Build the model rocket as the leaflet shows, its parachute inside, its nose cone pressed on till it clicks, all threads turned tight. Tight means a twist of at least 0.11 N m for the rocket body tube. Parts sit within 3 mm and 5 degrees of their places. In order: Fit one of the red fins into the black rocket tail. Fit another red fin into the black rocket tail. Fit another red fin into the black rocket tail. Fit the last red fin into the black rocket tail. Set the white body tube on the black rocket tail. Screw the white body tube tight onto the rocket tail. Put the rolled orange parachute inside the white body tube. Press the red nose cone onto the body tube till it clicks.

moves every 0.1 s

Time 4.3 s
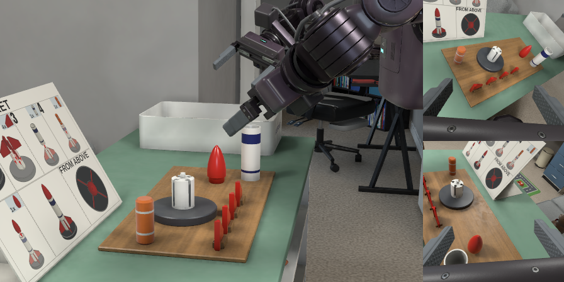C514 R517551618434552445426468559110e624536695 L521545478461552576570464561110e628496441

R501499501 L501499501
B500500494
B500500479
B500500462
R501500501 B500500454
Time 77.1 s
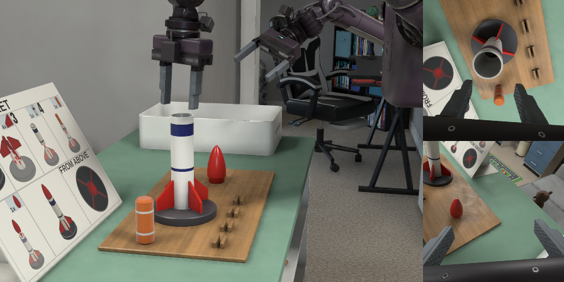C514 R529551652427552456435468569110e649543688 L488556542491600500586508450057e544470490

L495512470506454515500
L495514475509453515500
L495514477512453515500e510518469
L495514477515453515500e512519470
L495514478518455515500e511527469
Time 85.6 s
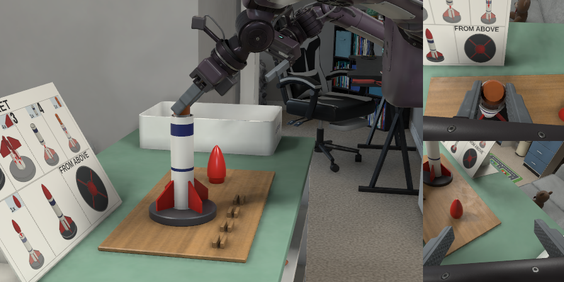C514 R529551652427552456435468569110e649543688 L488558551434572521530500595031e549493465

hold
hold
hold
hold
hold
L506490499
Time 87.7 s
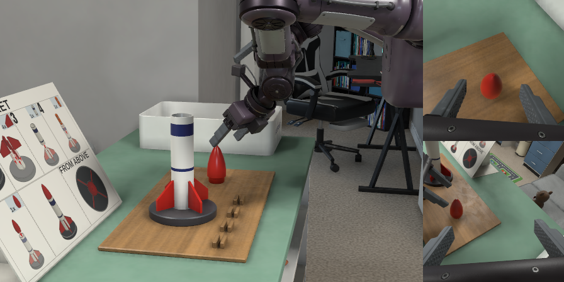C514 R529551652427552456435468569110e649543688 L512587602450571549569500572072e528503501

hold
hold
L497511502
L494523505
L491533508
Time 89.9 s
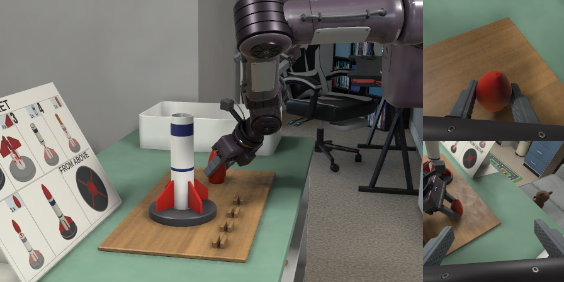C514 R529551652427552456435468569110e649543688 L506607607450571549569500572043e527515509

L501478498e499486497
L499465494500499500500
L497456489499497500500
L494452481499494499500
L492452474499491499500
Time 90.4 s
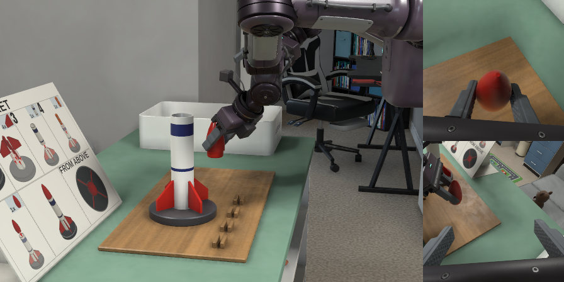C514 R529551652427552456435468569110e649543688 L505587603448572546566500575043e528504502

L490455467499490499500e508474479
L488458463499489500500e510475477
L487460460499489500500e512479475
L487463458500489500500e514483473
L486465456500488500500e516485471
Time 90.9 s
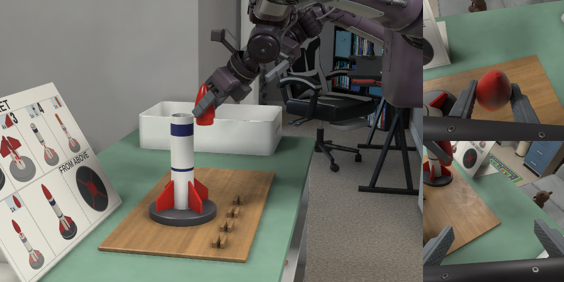C514 R529551652427552456435468569110e649543688 L498565583440572535550500587043e534492487

L485466454500488500500e518487471
L485469453500489501500e520491470
L485472453500490501500e521495469
L486481454500492501500
L487492458500494501500
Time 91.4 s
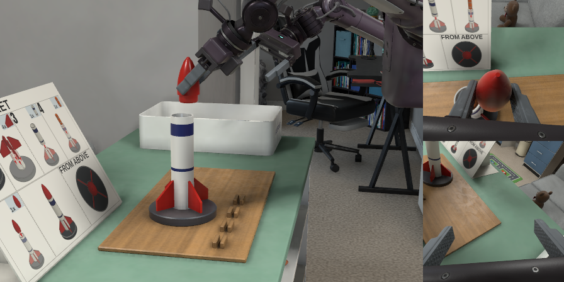C514 R529551652427552456435468569110e649543688 L490549558434571523533500595043e546489470

L492506472
L497515488500499500500
L500511498
hold
hold
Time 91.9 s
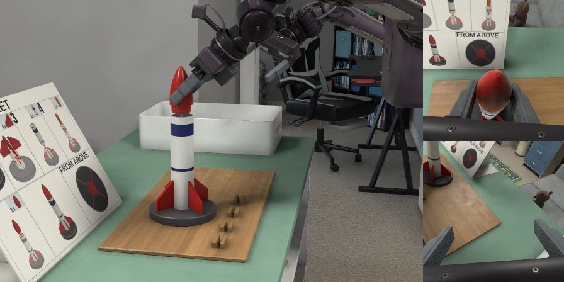C514 R529551652427552456435468569110e649543688 L488553551433571521530500595043e549493464

hold
hold
L501500499
L501501499
L501504499
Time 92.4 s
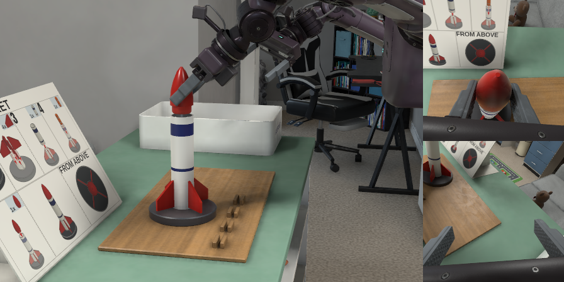C514 R529551652427552456435468569110e649543688 L488554551433571521530500595043e549493464

L501505500500500499500
L501505499
L501504499
L501504499
L501504499
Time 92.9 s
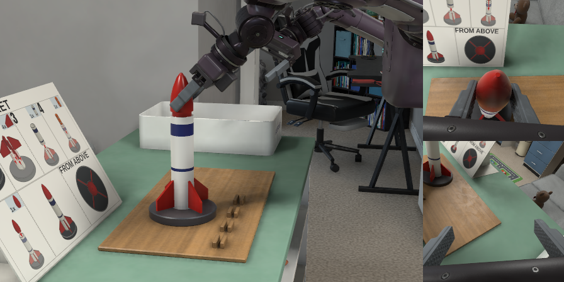C514 R529551652427552456435468569110e649543688 L488557551434572521530500595043e549494465

hold
hold
hold
L501504500
L501509499
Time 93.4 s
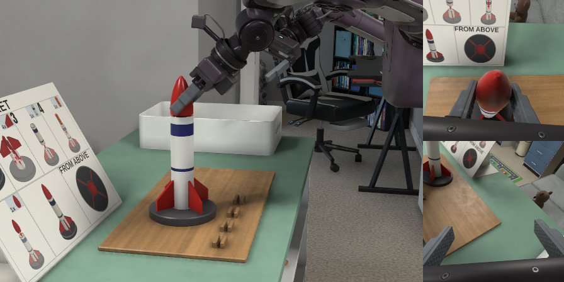C514 R529551652427552456435468569110e649543688 L488558551434572521530500595043e548495465

L501509499
L501509499
L501512499
L501513499
L501513499
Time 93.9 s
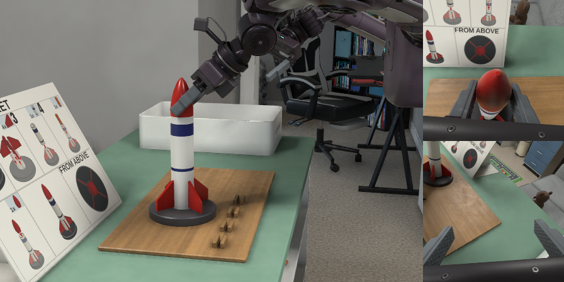C514 R530551652427552456435468569110e649543689 L488559551432570521530500596043e548496464

hold
hold
L501508499
L501503499
L501500499
L501498499e500495502
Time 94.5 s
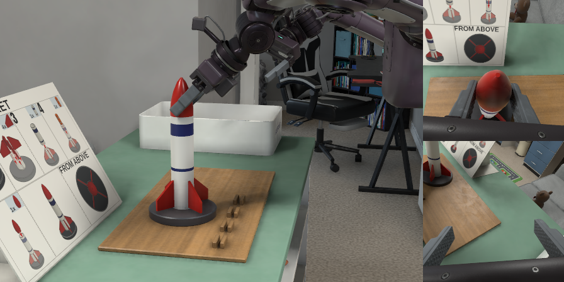C514 R529551652427552456435468569110e648543689 L488559551434572521530500595043e548496464

L501498499500500500500
hold
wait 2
L501499500
L501500500500500501532
hold
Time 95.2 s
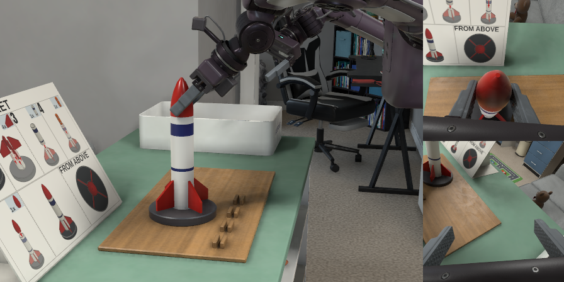C514 R529551652427552456435468569110e649543688 L488559551433572521530500595043e548495465

L501500499500500500500
hold
hold
hold
L501500499
hold
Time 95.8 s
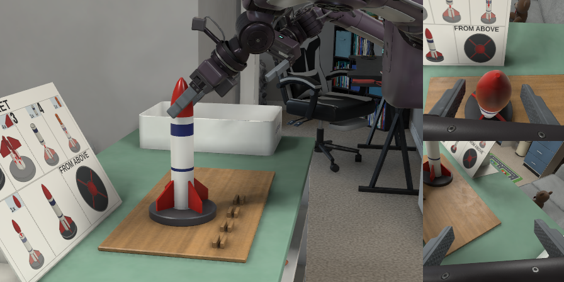C514 R529551652427552456435468569110e649543688 L488559551434572521530500595075e548495465

L501498499
L505490498
L511480496
L517468494
L522459493
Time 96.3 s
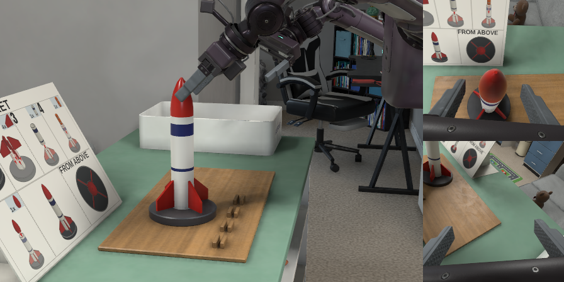C514 R529551652427552456435468569110e649543688 L493548549434572521530500595075e551492463

L523455492e514481494
L522457492e518475495
L517466494e518476497
L512477496e514482498
L506488498
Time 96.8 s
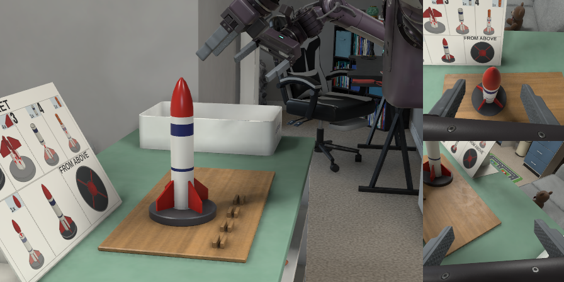C514 R529551652427552456435468569110e649543688 L502530547433572521530500595075e560481460

L502497498
hold
L501500499
hold
hold
hold
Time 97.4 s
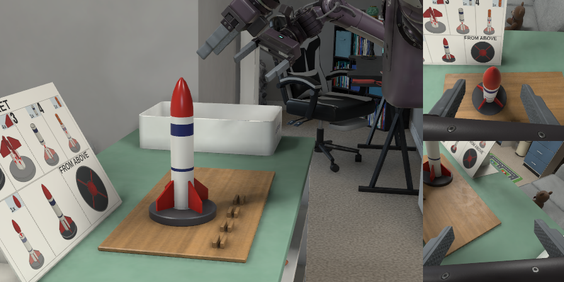C514 R529551652427552456435468569110e649543688 L502530546434572521530500595075e561481460

hold
hold
hold
hold
hold
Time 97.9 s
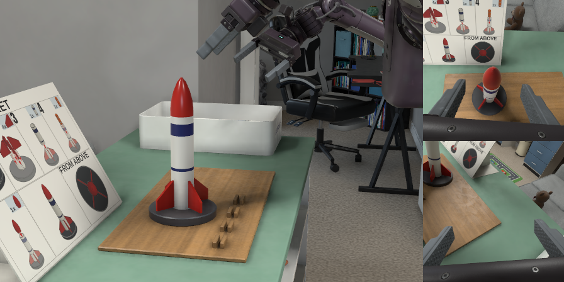C514 R529551652427552456435468569110e649543688 L502530547434572521530500595075e561481460

hold
hold
hold
hold
hold
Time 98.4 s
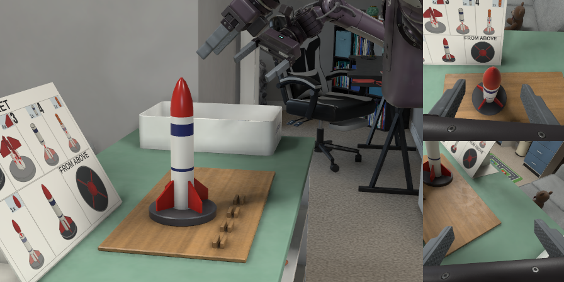C514 R529551652427552456435468569110e649543688 L502530547434572521530500595075e561481460

done
